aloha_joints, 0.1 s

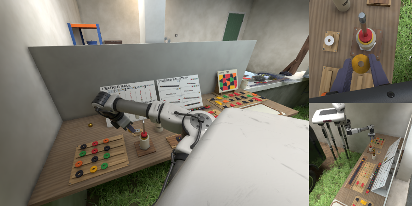R joints 87 106 -88 105 -99 101 116, 627 -368 958, -9 -46 -88, -98 18 0, 31. Torso joints 575. Base. Head -51 30. Camera 227 -70 1392, 55 -67 -50, -77 -63 0
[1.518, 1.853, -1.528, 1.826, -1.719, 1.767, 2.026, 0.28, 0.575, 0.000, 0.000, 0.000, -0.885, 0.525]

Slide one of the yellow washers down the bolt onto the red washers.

[1.579, 1.888, -1.460, 1.793, -1.689, 1.797, 1.932, 0.24, 0.575, 0.000, 0.000, 0.000, -0.885, 0.525]
